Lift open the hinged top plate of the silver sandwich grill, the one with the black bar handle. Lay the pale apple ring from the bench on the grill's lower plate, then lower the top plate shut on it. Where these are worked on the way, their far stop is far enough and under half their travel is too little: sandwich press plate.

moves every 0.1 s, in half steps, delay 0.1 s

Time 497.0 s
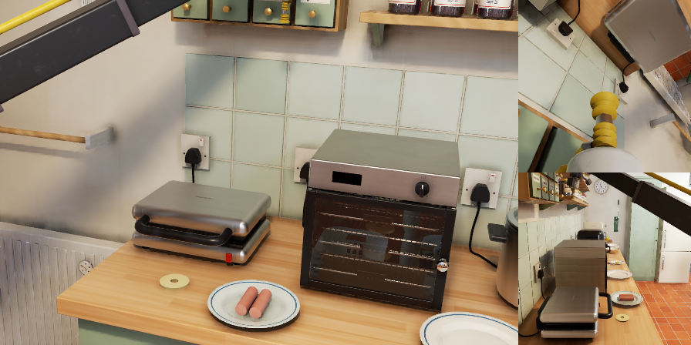C517 R519520593499598518431513429040e500484573

hold
R488516489501496497500
R471542473505492494500
R454568460506488492500
R445582452507486489500
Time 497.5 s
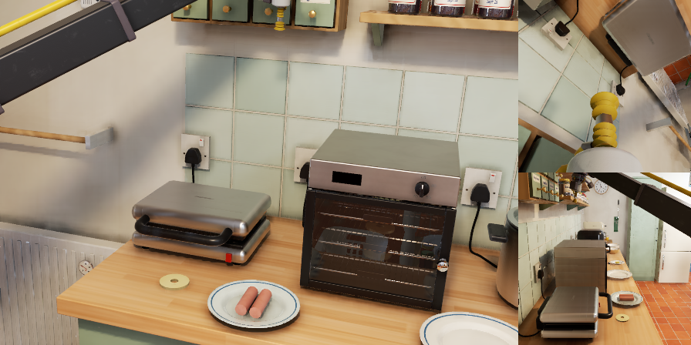C517 R514528588502598521435517426040e494491567

R441592451507484489500
R441592453509484489500
R440592456509484489500
R440594456507484489500
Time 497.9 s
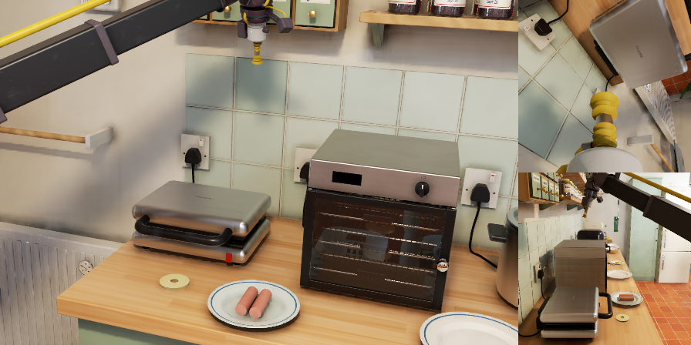C517 R501550578507596528447527420040e479510555

R442594455507484489500
R443594457507484489500
R443596459509484489500
R444598461509484489500
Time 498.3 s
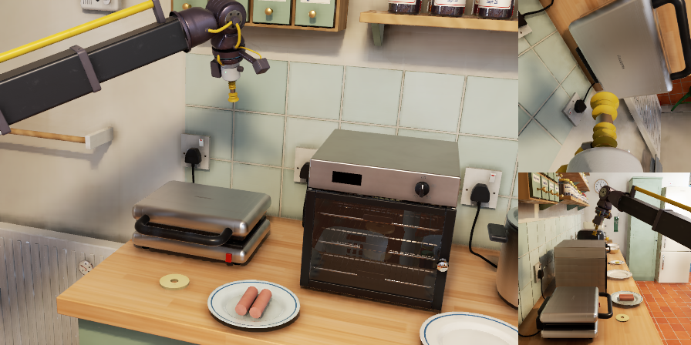C517 R490567570511594533457535416040e464530543

R444598461507484489500
R444598463507484489500
R445598465507484489500
R445600465507484489500
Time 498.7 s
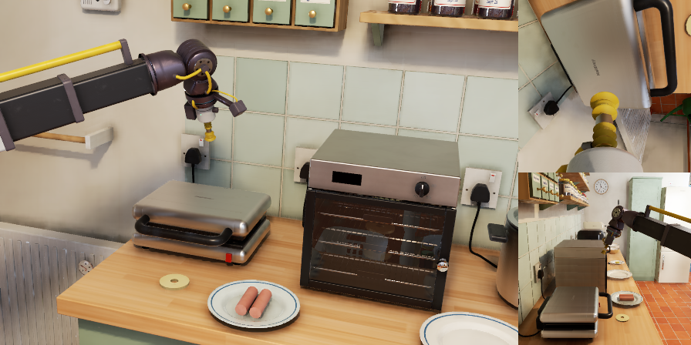C517 R479587562513591540470542414040e450549532

R448600466507484489500
R448602468510484491500
R451604469510484491500
R451606471507484489500
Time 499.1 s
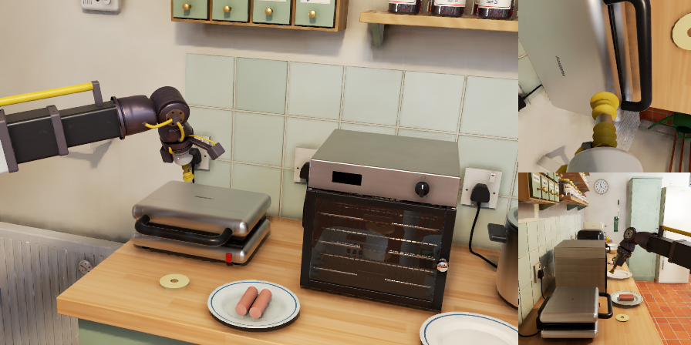C517 R468609556515587547483549415040e438570523

R457604476507484489500
R461608481507484489500
R471598486507486489500
R481580493506488492500
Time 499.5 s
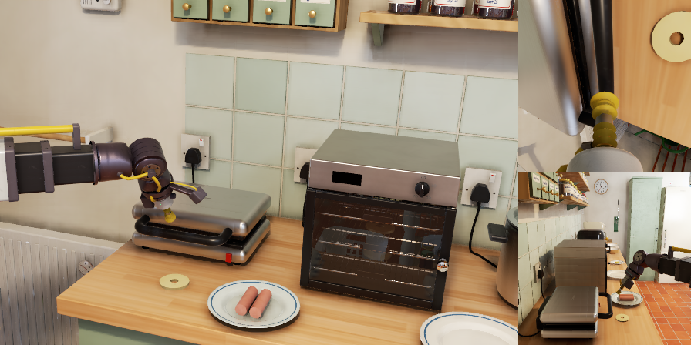C517 R460630552516583553497554416040e429589516

R491552499
R498524501501498497500
hold
hold
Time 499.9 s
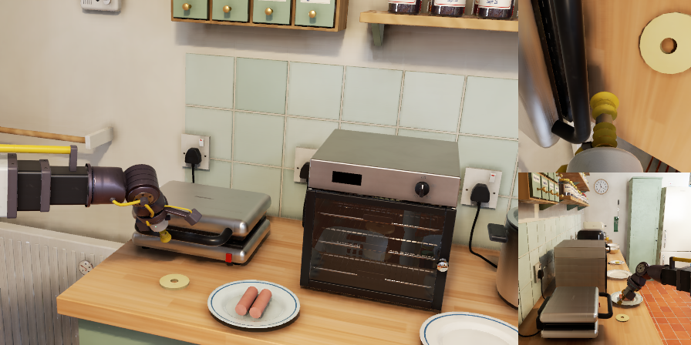C517 R459637552516582555501556417040e428595515

R509516508502500499500
R518530517504500499500
R520540525506500498500
R513540529506500500500
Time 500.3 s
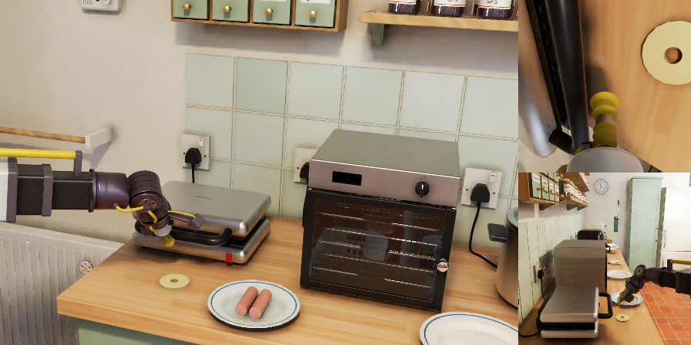C517 R462643555517580558501558419040e431600517

R508532527506500498500
R506518527506500498500
R505502524506500498500
R507488521506500498500
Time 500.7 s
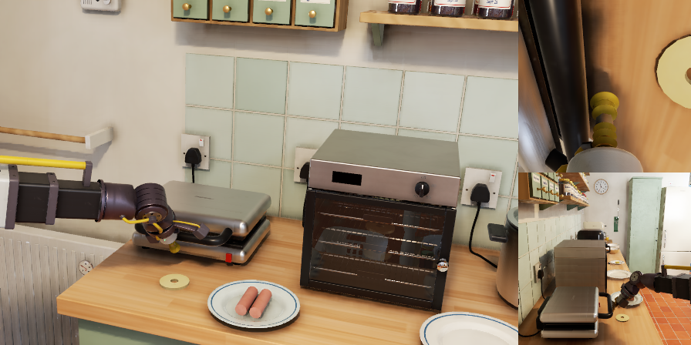C517 R463646561518577561502562421040e432605521

R505470515506500498500
R504456511508500498500
R504438513510500497500
R506422519511500496500
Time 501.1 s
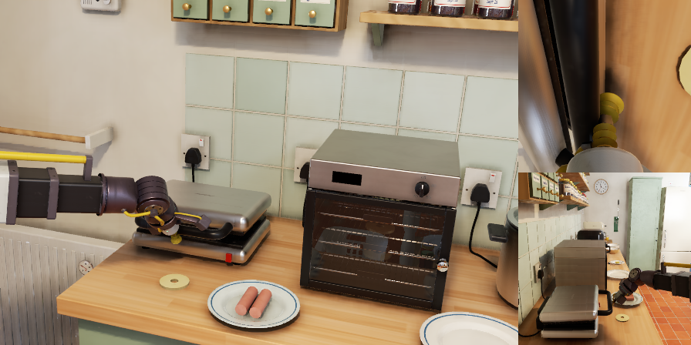C517 R464638562519574565503565424040e432599521

R508408525516500497500
R510402532518500497500
R511414534515500495500
R510430532511500496500
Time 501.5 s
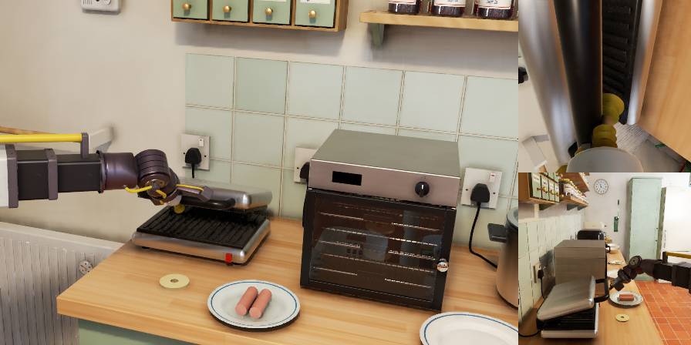C517 R466620568521566572505573432040e433588522

R509442531510500497500
R509444531510500497500
R510446532510500497500
R509446537510500497500
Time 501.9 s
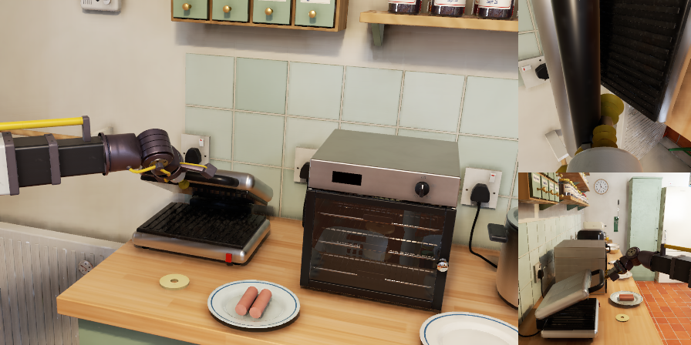C517 R468607574523560577507578438040e434580526

R509450537510500497500
R509450537510500497500
R511450541510500497500
R512454545510500499500
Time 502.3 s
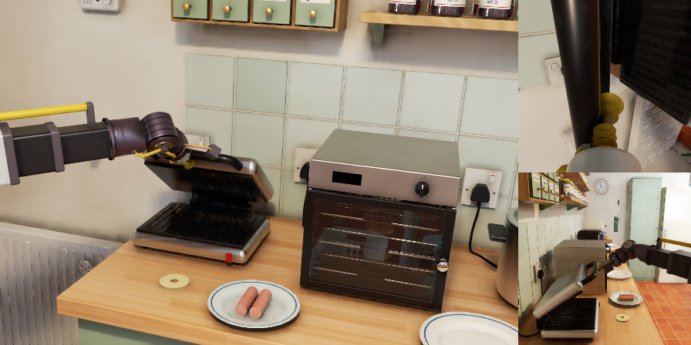C517 R470598582524554581508582443040e436574531

R512454545510500497500
R512458540508500498500
R508474525506500498500
R503490510
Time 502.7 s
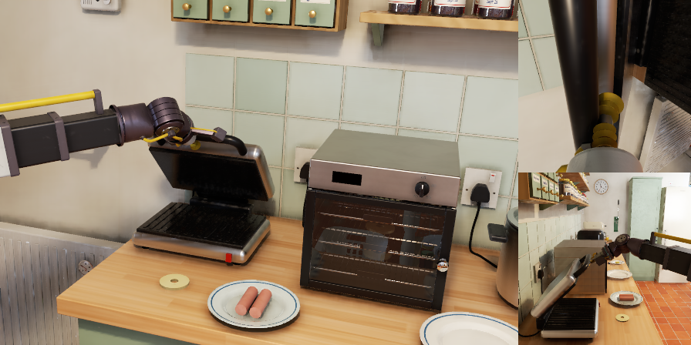C517 R472591589525550583509584447040e438570536

hold
R500498500
hold
R503490510502500499500
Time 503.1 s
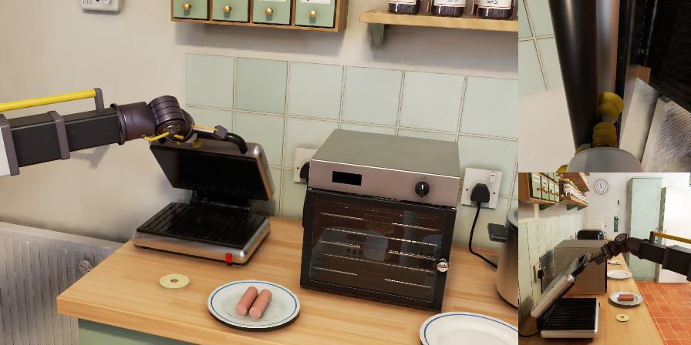C517 R472591589525549583509585447040e438570536

R509478529506500498500
R512466545508500498500
R513464548508500498500
R513466548510500497500
